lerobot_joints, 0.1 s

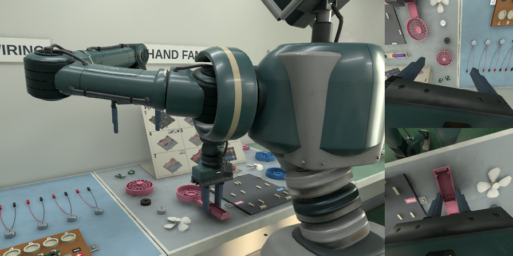R joints 85 -17 -110 97 -97 73 -80, 235 146 28, 0 0 -100, -27 96 0, 31. L joints 111 73 -98 117 100 -98 43, 380 330 233, 1 0 -100, 1 100 0, 110. Torso joints 384. Base. Camera -486 440 417, 93 -30 -21, -31 -95 1
{"right_j1.pos": 85.1, "right_j2.pos": -17.0, "right_j3.pos": -109.7, "right_j4.pos": 96.7, "right_j5.pos": -97.3, "right_j6.pos": 72.6, "right_j7.pos": -79.9, "right_grip.pos": 29, "left_j1.pos": 110.7, "left_j2.pos": 73.4, "left_j3.pos": -97.7, "left_j4.pos": 116.9, "left_j5.pos": 100.5, "left_j6.pos": -98.0, "left_j7.pos": 43.5, "left_grip.pos": 100, "t1.pos": 384.5, "forward.pos": 0.0, "left.pos": 0.0, "turn_left.pos": 0.0}

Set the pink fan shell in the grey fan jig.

{"right_j1.pos": 88.1, "right_j2.pos": -10.7, "right_j3.pos": -108.2, "right_j4.pos": 103.8, "right_j5.pos": -96.4, "right_j6.pos": 73.3, "right_j7.pos": -79.6, "right_grip.pos": 25, "left_j1.pos": 110.7, "left_j2.pos": 73.4, "left_j3.pos": -97.7, "left_j4.pos": 116.9, "left_j5.pos": 100.5, "left_j6.pos": -98.0, "left_j7.pos": 43.6, "left_grip.pos": 100, "t1.pos": 384.5, "forward.pos": -0.1, "left.pos": -0.2, "turn_left.pos": 0.0}
